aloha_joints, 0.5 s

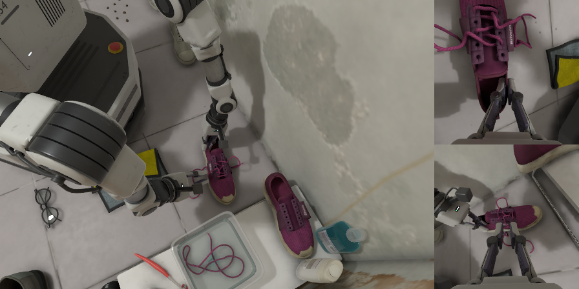R joints 104 3 105 126 -51 30, 571 -133 151, 47 62 -63, 47 -78 -41, 13. L joints 96 -20 75 52 -30 -88, 538 6 63, -11 -35 -93, -85 -45 27, 4. Torso joints 30. Camera 648 -360 947, -8 40 -91, 95 32 5
[1.678, -0.349, 1.304, 0.903, -0.528, -1.528, 0.04, 1.814, 0.059, 1.835, 2.192, -0.898, 0.522, 0.14, 0.030]

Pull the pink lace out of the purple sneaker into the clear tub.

[1.680, -0.349, 1.307, 0.913, -0.526, -1.539, 0.00, 1.754, -0.105, 1.682, 2.283, -0.867, 0.636, 0.14, 0.030]
